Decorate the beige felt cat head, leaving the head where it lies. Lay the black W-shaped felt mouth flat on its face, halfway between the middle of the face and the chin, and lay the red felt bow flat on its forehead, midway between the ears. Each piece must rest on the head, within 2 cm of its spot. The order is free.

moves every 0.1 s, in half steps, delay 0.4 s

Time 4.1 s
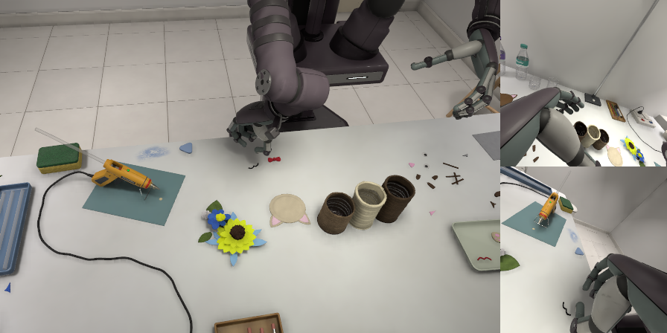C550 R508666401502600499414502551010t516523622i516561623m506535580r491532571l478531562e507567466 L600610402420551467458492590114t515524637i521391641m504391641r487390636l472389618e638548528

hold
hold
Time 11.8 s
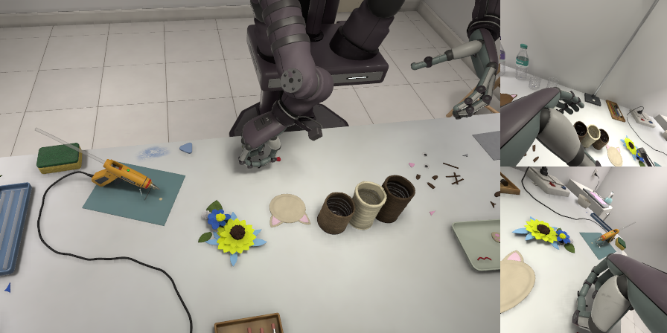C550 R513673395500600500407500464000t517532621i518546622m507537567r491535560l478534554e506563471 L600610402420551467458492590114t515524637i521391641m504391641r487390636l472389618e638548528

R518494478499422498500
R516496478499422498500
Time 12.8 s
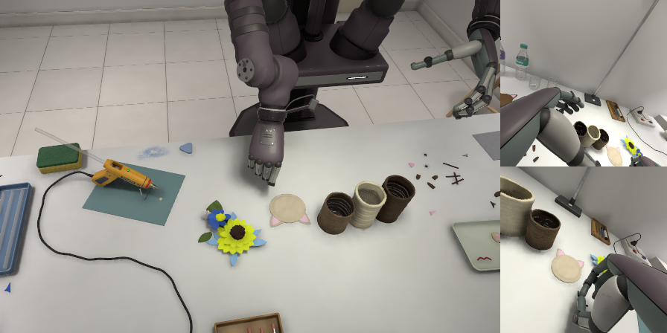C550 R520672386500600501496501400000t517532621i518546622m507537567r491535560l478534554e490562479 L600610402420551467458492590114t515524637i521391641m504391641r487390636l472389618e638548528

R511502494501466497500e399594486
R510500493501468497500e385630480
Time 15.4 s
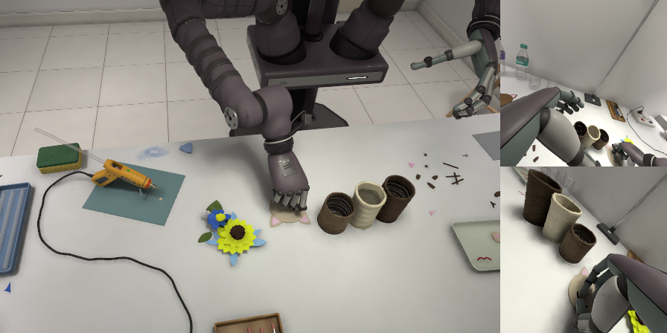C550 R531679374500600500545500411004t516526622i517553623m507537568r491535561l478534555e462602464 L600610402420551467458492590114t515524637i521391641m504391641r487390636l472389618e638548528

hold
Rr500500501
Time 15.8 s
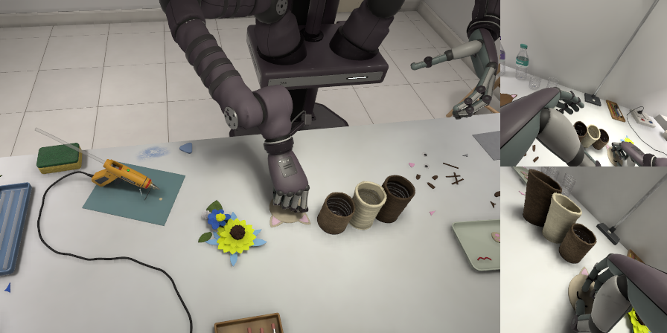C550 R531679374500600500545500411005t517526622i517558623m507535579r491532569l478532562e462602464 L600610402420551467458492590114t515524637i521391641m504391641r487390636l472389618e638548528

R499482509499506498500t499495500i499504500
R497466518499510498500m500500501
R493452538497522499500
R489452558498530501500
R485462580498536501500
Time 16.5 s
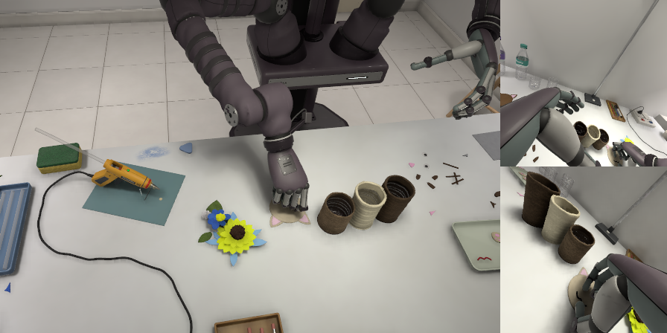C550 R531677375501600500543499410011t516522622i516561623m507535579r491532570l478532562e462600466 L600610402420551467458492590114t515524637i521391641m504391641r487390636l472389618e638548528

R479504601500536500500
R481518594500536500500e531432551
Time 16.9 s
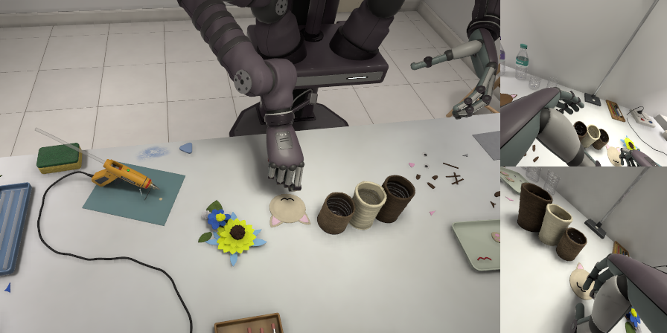C550 R529671386501600498525498403012t516521622i516562623m507535580r491532570l478532562e464584475 L600610402420551467458492590114t515524637i521391641m504391641r487390636l472389618e638548528

R494538542
R495530525
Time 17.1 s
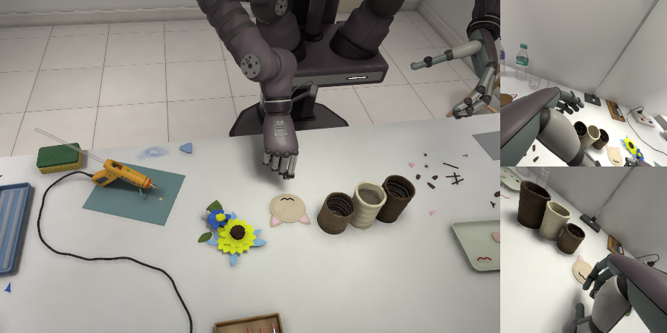C550 R527671395501600498515498401012t516521622i516562623m507535580r491532570l478532562e466576481 L600610402420551467458492590114t515524637i521391641m504391641r487390636l472389618e638548528

hold
hold
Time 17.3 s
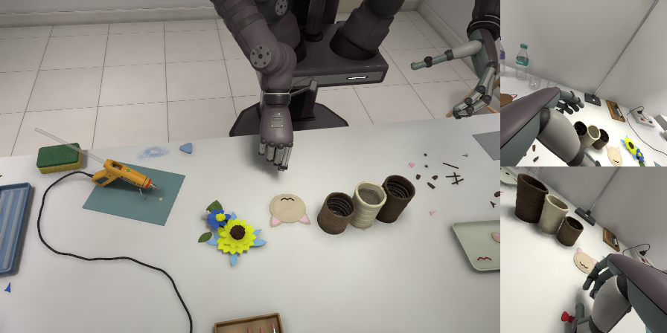C550 R525673402500600497505497400012t516521622i516562623m507535580r491532570l478532562e469571485 L600610402420551467458492590114t515524637i521391641m504391641r487390636l472389618e638548528

hold
hold
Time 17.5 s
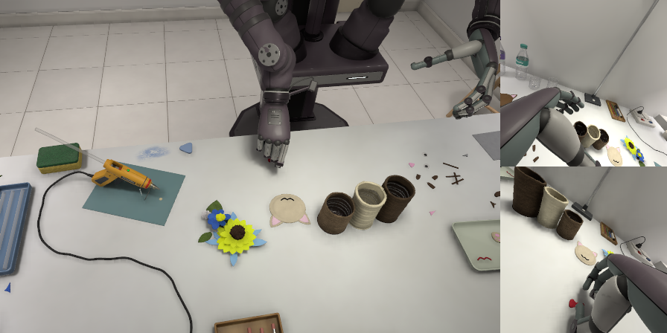C550 R525676406500600497500497400012t516521622i516562623m507535580r491532570l478532562e470570486 L600610402420551467458492590114t515524637i521391641m504391641r487390636l472389618e638548528

R500500500
R497502499
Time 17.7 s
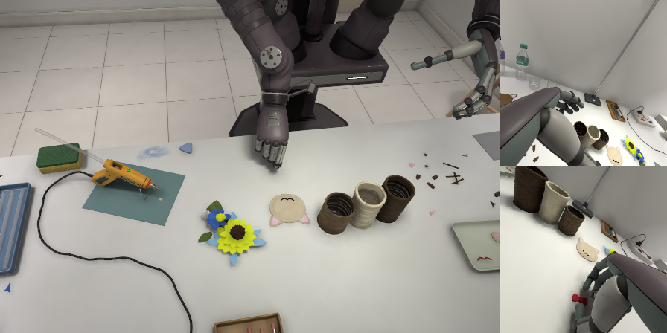C550 R524678407500600497499497400012t516521622i516562623m507535580r491532570l478532562e470570485 L600610402420551467458492590114t515524637i521391641m504391641r487390636l472389618e638548528

R495504497500498500500
R495504497
R495506497502498499500
R496510499
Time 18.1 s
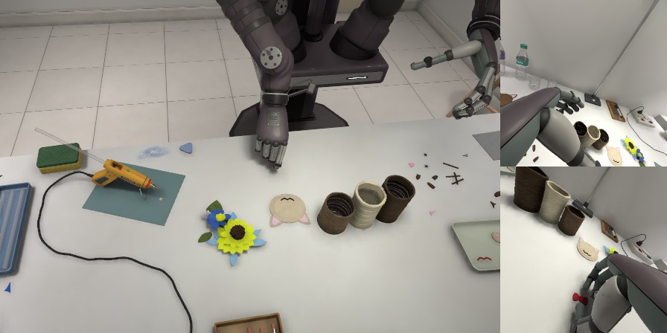C550 R524679407500600498499498400012t516521622i516562623m507535580r491532570l478532562e470570485 L600610402420551467458492590114t515524637i521391641m504391641r487390636l472389618e638548528

R498512501
R499512503
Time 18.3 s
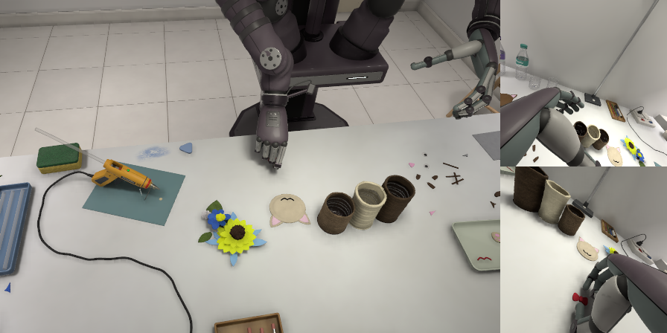C550 R524679407500600498500498400012t516521622i516562623m507535580r491532570l478532562e469570485 L600610402420551467458492590114t515524637i521391641m504391641r487390636l472389618e638548528

R501512502
R501498502
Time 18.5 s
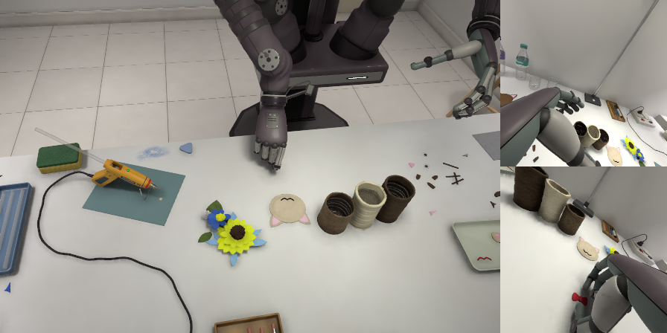C550 R524680407500600498500498400012t516521622i516562623m507535580r491532570l478532562e469571485 L600610402420551467458492590114t515524637i521391641m504391641r487390636l472389618e638548528

hold
hold
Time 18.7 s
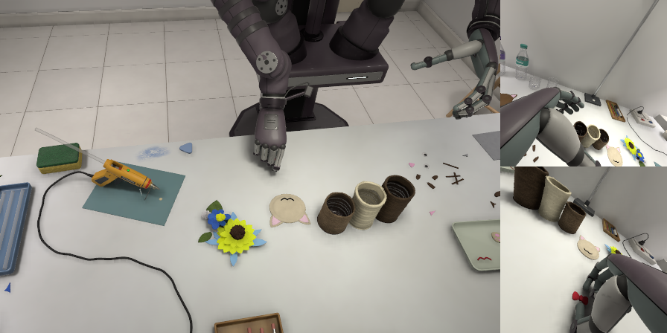C550 R523681407501600499501499400012t516521622i516562623m507535580r491532570l478532562e469572484 L600610402420551467458492590114t515524637i521391641m504391641r487390636l472389618e638548528

hold
hold
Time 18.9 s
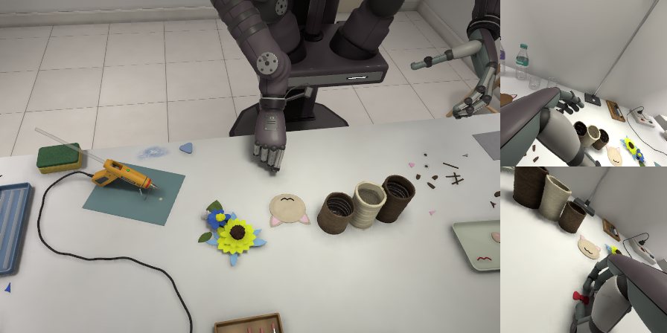C550 R523681407501600498501498400012t515521621i516562622m507535580r491532570l478532562e468572484 L600610402420551467458492590114t515524637i521391641m504391641r487390636l472389618e638548528

Ri500501500
Rt501505500i501495500
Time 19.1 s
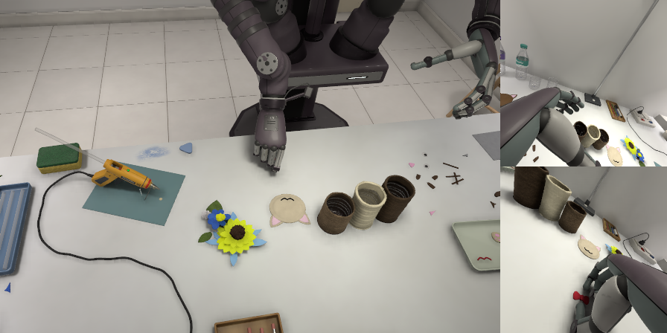C550 R523681407501600499501499400012t515521621i516562623m507535580r491532570l478532562e469572484 L600610402420551467458492590114t515524637i521391641m504391641r487390636l472389618e638548528

hold
R501500502
R501502502t500502500i500495500
Ri500495500
R501504502t500501500i500495500
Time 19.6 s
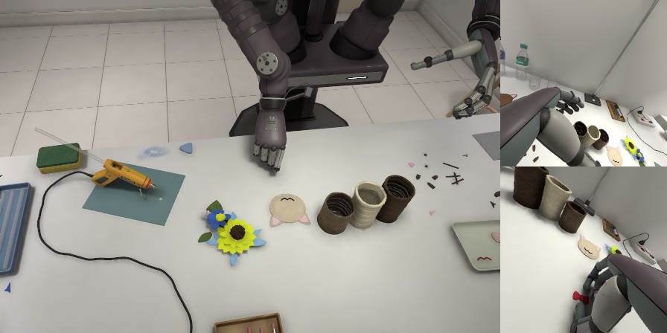C550 R523681407501600499501499400011t516522622i516562623m507535580r491532570l478532562e469572484 L600610402420551467458492590114t515524637i521391641m504391641r487390636l472389618e638548528

Rt501503500i501495500
Rt501504500i501495500
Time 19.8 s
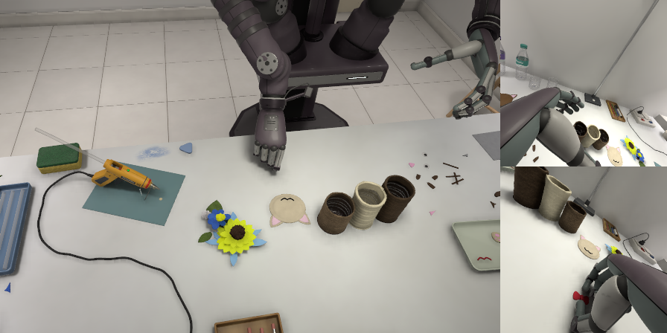C550 R523681407501600499501499400005t516526622i517558623m507535580r491532570l478532562e469572484 L600610402420551467458492590114t515524637i521391641m504391641r487390636l472389618e638548528

R499502503
Rt500499501i500501501
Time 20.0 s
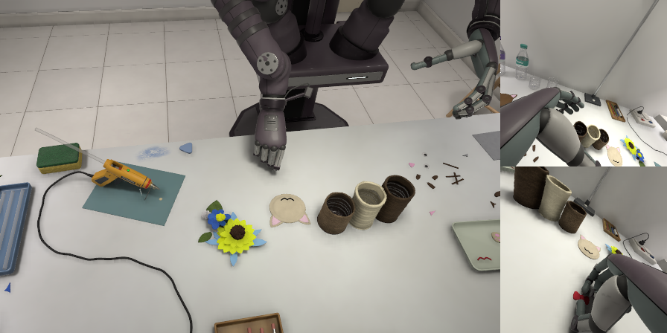C550 R524681407501600498501498400003t516527621i517555623m507535580r491532570l478532562e469572484 L600610402420551467458492590114t515524637i521391641m504391641r487390636l472389618e638548528

Rt500501499i500499499m500500499r500500499l500500499
Rt500502499i500497498m500500496r500500496l500500497
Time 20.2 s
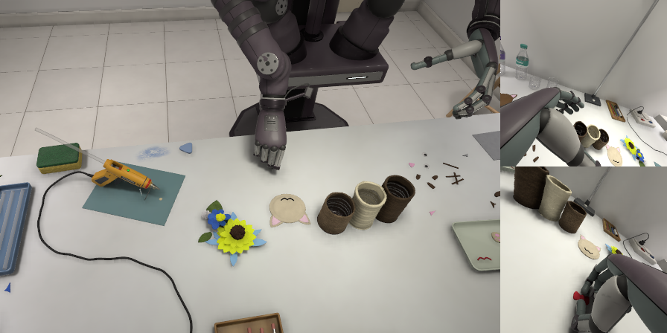C550 R524681407501600498501498400001t516528621i517552622m507535580r491532570l478532562e469572484 L600610402420551467458492590114t515524637i521391641m504391641r487390636l472389618e638548528

R499500503
Rt500503500m500500496r500500496l500501497
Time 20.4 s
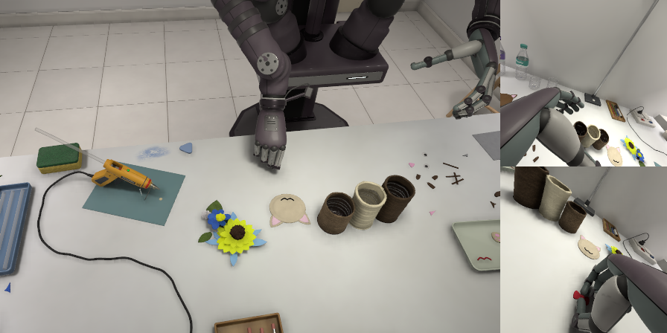C550 R524681407501600498501498400000t517529621i518550622m507535580r491532570l478532562e469572484 L600610402420551467458492590114t515524637i521391641m504391641r487390636l472389618e638548528

Ri501496499m500500496r500501496l500501497
R501500502m500500496l500501497
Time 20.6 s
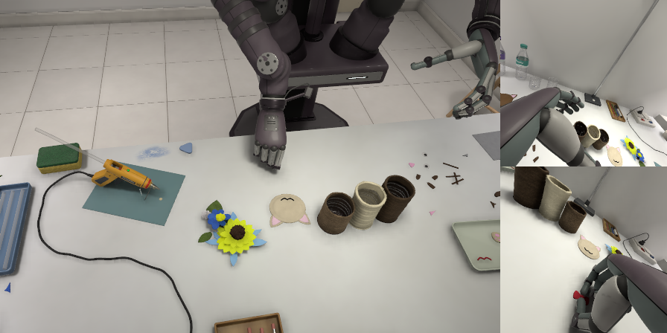C550 R524681407501600498501498400000t517529621i518550622m507535580r491532570l478532562e469572484 L600610402420551467458492590114t515524637i521391641m504391641r487390636l472389618e638548528

Rm500500496r500501497l500501497
Rt500503499m500500496r500501497l500501497
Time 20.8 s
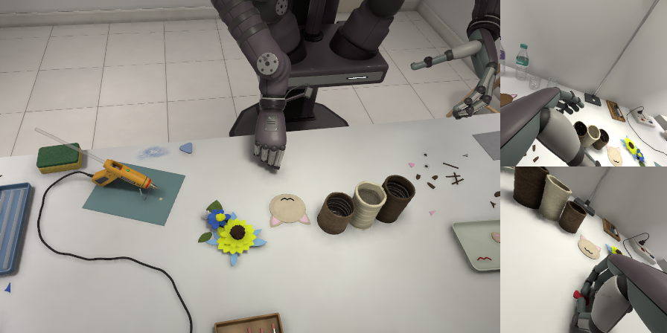C550 R524681407501600498501498400000t517530621i517550622m507535577r491532567l478532560e469572484 L600610402420551467458492590114t515524637i521391641m504391641r487390636l472389618e638548528

hold
R501494502m500501498r500502498l499501498
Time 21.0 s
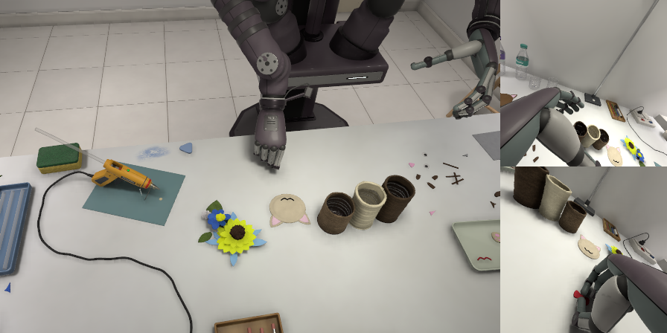C550 R523681407501600498501498400000t517531621i517550622m507535574r491532565l478532558e469572484 L600610402420551467458492590114t515524637i521391641m504391641r487390636l472389618e638548528

R501486502
R501474502
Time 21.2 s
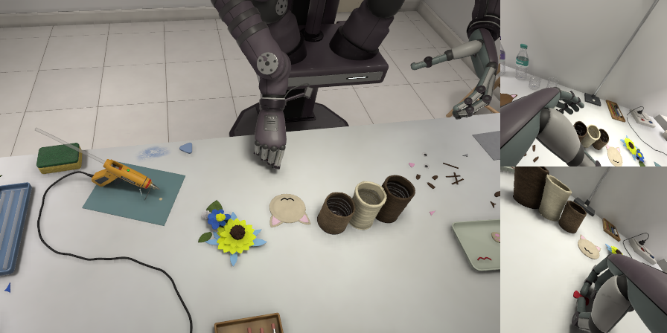C550 R523681407501600498501498400000t517531621i518549622m507535572r491533563l478533556e469572484 L600610402420551467458492590114t515524637i521391641m504391641r487390636l472389618e638548528

R501462502
R501462502
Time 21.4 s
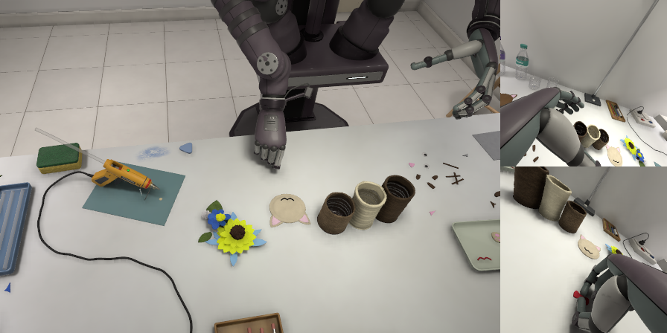C550 R523681407501600498501498400000t517531621i518549622m507535569r491534561l478534554e469572484 L600610402420551467458492590114t515524637i521391641m504391641r487390636l472389618e638548528

R500474500
hold
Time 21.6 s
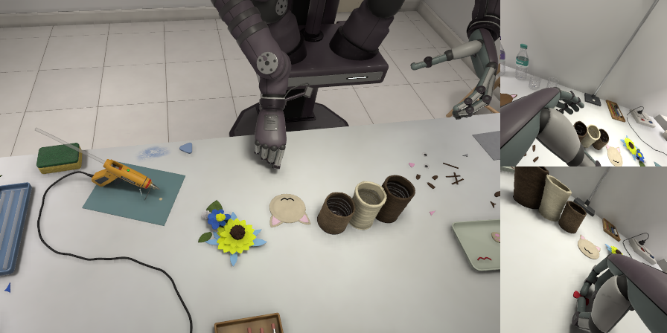C550 R523681407501600499501499400000t517531621i518549622m507536569r491535560l477534553e469571484 L600610402420551467458492590114t515524637i521391641m504391641r487390636l472389618e638548528

hold
R501498502
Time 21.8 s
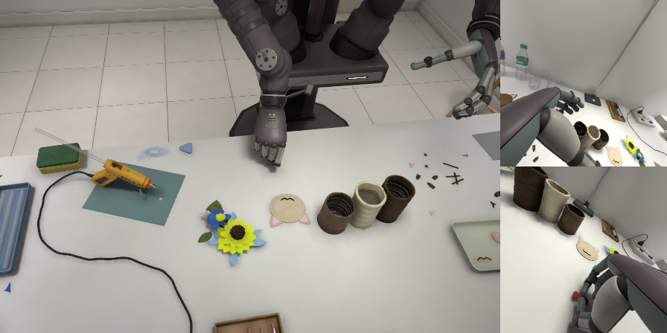C550 R524678407500600499501499400000t517531621i518549622m507536568r491535560l477534553e470570486 L600610402420551467458492590114t515524637i521391641m504391641r487390636l472389618e638548528

hold
R502496499
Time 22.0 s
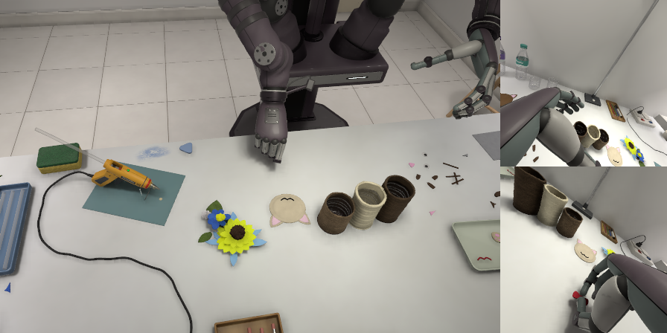C550 R523675407500600498501498400000t517531621i518549622m507536568r491535560l477534553e470568488 L600610402420551467458492590114t515524637i521391641m504391641r487390636l472389618e638548528

R504490480500498500500
R509484455501496502500
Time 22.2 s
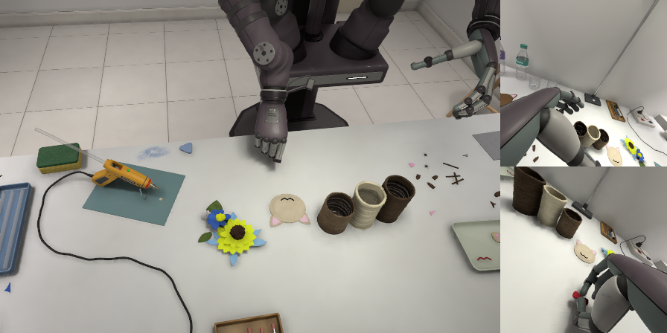C550 R523675407501600498501498400000t517531621i518549622m507536568r491535560l477534553e470568488 L600610402420551467458492590114t515524637i521391641m504391641r487390636l472389618e638548528

R514482424
R517482402500496500500
R519486387500496500500e492570423
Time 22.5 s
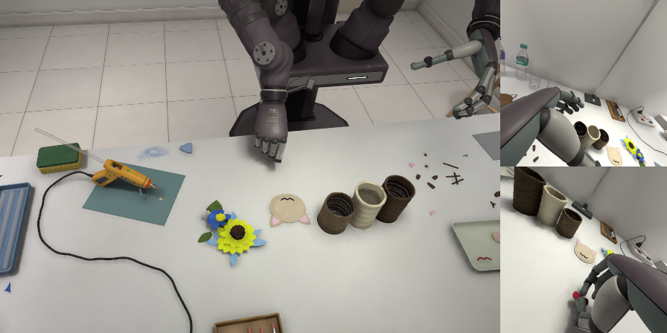C550 R524675406500600498501498400000t517531621i518549622m507536568r491535560l477534553e470568488 L600610402420551467458492590114t515524637i521391641m504391641r487390636l472389618e638548528

R520492383500496500500e499576418
R522500382500496500500e509580415
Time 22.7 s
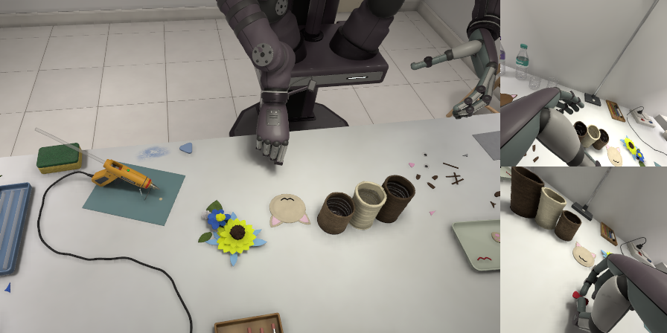C550 R524673402500600499502499400000t517531621i518549622m507536568r491535560l477534553e470569486 L600610402420551467458492590114t515524637i521391641m504391641r487390636l472389618e638548528

R520506385498496501500
R520516395498496501500
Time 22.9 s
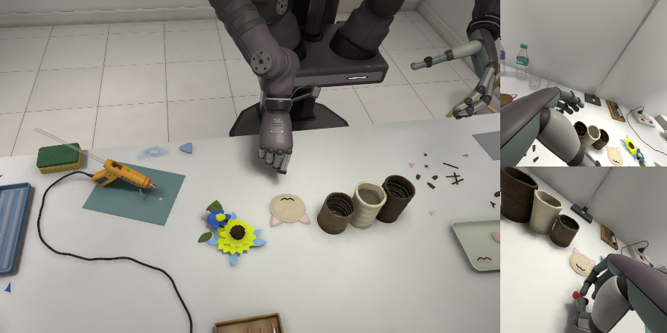C550 R526672394500600499503499400000t517531621i518549622m507536568r491535560l477534553e469573481 L600610402420551467458492590114t515524637i521391641m504391641r487390636l472389618e638548528

R515524409
R512530438498498501500
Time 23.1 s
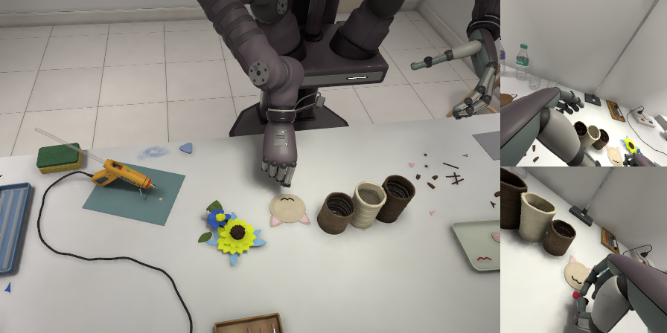C550 R527672383500600500504500400000t517531621i518549622m507536568r491535560l477534553e469580474 L600610402420551467458492590114t515524637i521391641m504391641r487390636l472389618e638548528

R507530462
R502522485
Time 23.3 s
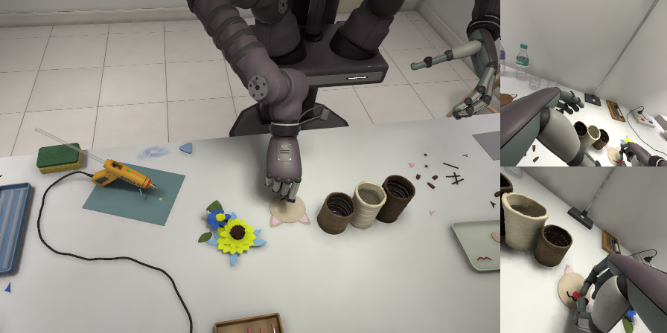C550 R529672373500600500505500400000t517531621i518549622m507536568r491535560l477534553e470586467 L600610402420551467458492590114t515524637i521391641m504391641r487390636l472389618e638548528

R500512494i500497499m500501499
Rt500501500i500499500m500500499
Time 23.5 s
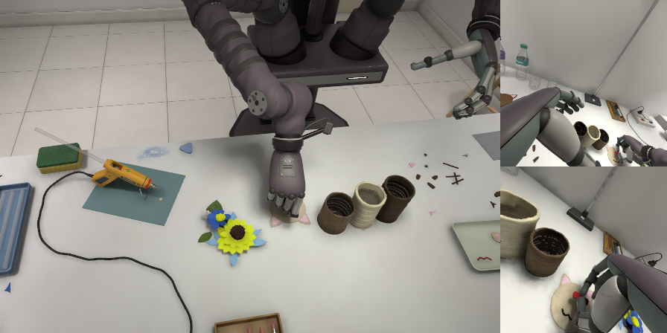C550 R530675366500600500506500400000t517531621i518549622m507536568r491535560l477534553e472592461 L600610402420551467458492590114t515524637i521391641m504391641r487390636l472389618e638548528

Rt500499500i500501500m500499500
Rt500496500i500504499m500499501
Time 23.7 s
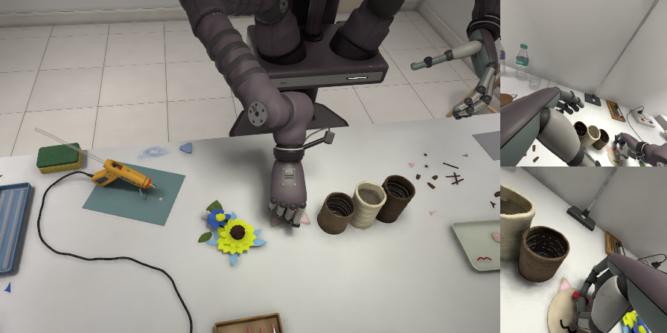C550 R531678363499600500507500400000t517531621i518549622m507536568r491535560l477534553e474596458 L600610402420551467458492590114t515524637i521391641m504391641r487390636l472389618e638548528

Rt500494500i500506500
Rt499495500i499509500m500500505r500498505l501498504
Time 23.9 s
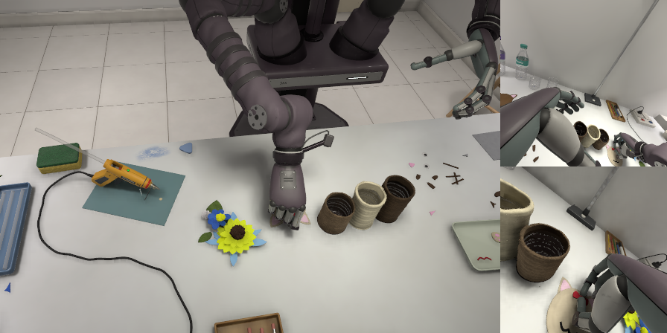C550 R531679362500600499507500400000t517531621i518549623m507537568r491535560l477534553e474596458 L600610402420551467458492590114t515524637i521391641m504391641r487390636l472389618e638548528

Rm500500508r500498506l501499506
Ri499504500m499500508r500499507l501499506
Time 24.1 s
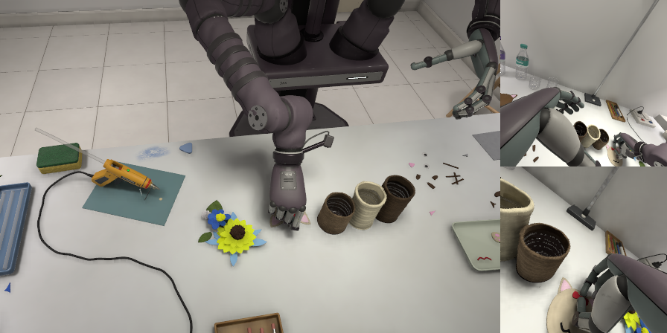C550 R531679362500600499507499400000t517530621i518549622m507536568r491535560l477534553e474597457 L600610402420551467458492590114t515524637i521391641m504391641r487390636l472389618e638548528

Rm499500506r500499505l500499505
Rr500499504
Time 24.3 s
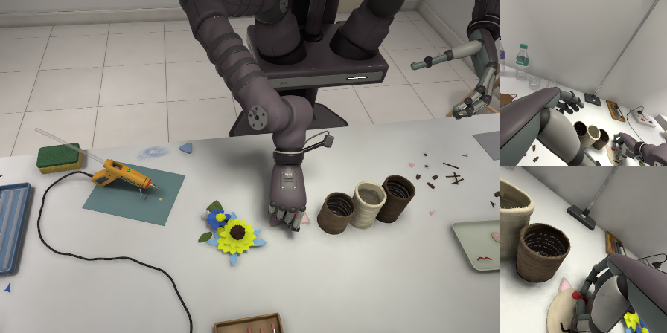C550 R531679362500600499507499400003t517526621i518554622m507536569r491535560l477534553e474597457 L600610402420551467458492590114t515524637i521391641m504391641r487390636l472389618e638548528

Rm500500502l500499502
hold
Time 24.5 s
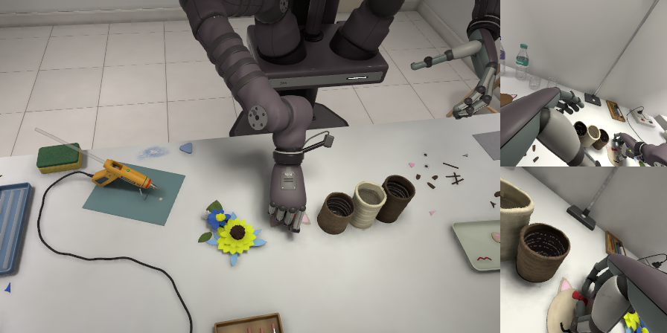C550 R531679362500600499507499400007t516525621i517559622m507535575r491533565l478533558e474597457 L600610402420551467458492590114t515524637i521391641m504391641r487390636l472389618e638548528

Rm500500501l500500501
hold
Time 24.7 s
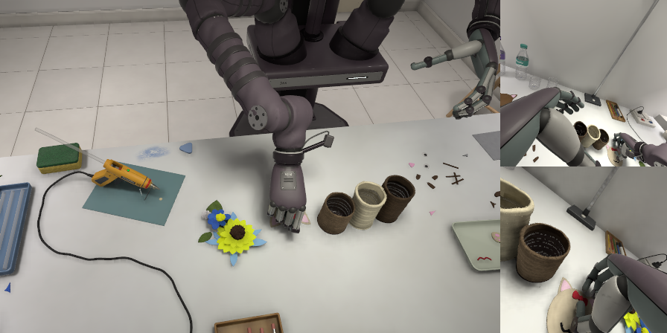C550 R531679362500600499507499400007t516525621i517559622m506535578r491533568l478532561e474597457 L600610402420551467458492590114t515524637i521391641m504391641r487390636l472389618e638548528

Rr500500501
R501490504t500499500i499501500
R499476504
R498462507499508498500t500495500i499505500
R496458508498522492500
R495458510496534487500t499491500i499511500
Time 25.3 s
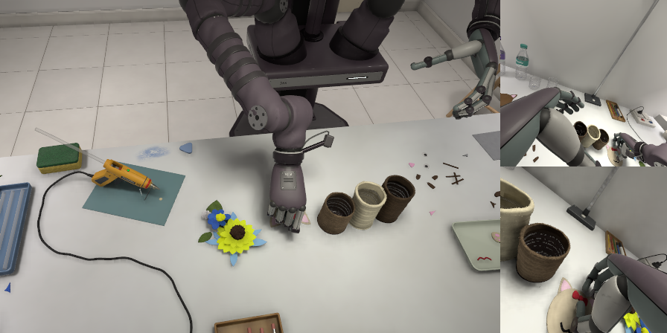C550 R531679362500600499507499400007t516525621i517559622m506535579r491532570l478532563e474597457 L600610402420551467458492590114t515524637i521391641m504391641r487390636l472389618e638548528

R492462513493540483500t499486509i499520516
R490464516490542482500t500492502i500510504
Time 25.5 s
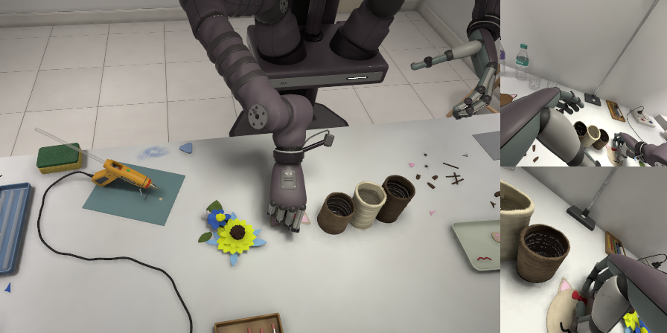C550 R531678362500600499507499400009t516524621i516560622m506535580r491532570l478532563e474596458 L600610402420551467458492590114t515524637i521391641m504391641r487390636l472389618e638548528

R489466518488542483500t501490510i501510512
R490466520488542483500t500482512i500519507
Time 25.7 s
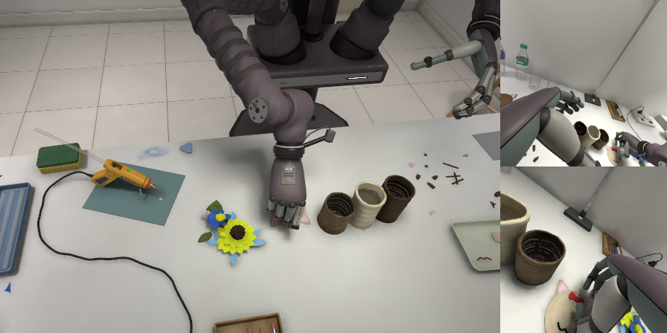C550 R530674363501600499502499400014t516520621i516564622m506535580r491532570l478532563e474594459 L600610402420551467458492590114t515524637i521391641m504391641r487390636l472389618e638548528

R488468521488542481500t499468510i500531508
R488468523485542480500t502474504e501464529
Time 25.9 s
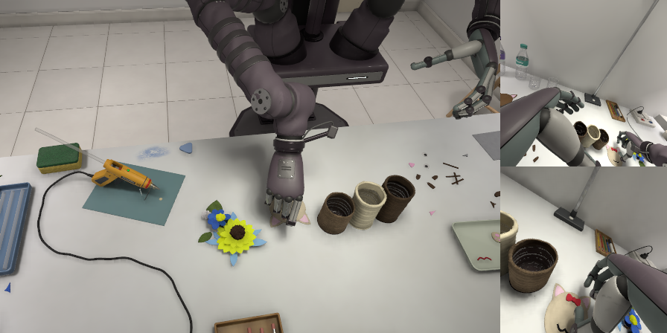C550 R530671363505600497491497400026t515514624i514573628m506535580r491532570l478532563e475590461 L600610402420551467458492590114t515524637i521391641m504391641r487390636l472389618e638548528

R485470526483540480500t502486500
R486472528483540478500t500496499
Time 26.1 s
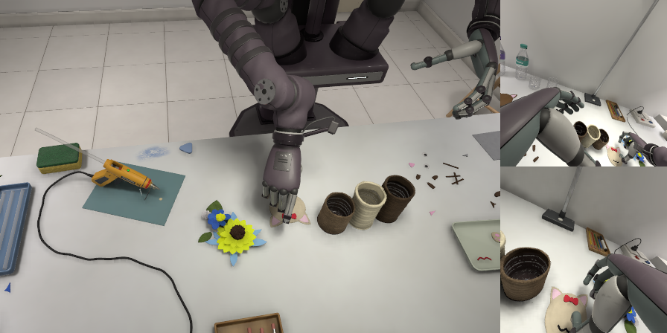C550 R529668365510599492478495403033t515508627i515579632m506535580r491532570l478532563e475586463 L600610402420551467458492590114t515524637i521391641m504391641r487390636l472389618e638548528

R484472530483538478500
R485474532480538477500
